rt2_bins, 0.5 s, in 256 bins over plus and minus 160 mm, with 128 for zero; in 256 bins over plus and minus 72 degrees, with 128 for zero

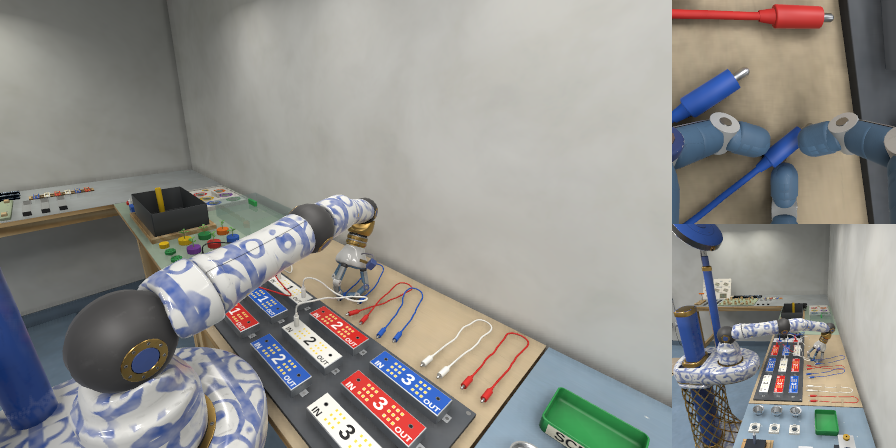R 572 176 6, -43 -13 -89, -68 69 23, 21, tips 0 -18 132, 16 9 133, -16 9 133. Base. Camera 42 -385 538, 62 69 -37, 75 -66 1

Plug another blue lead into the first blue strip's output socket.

0 128 128 123 128 128 128 217 128 128 128 128 128 128 128 128 128 128 128 128
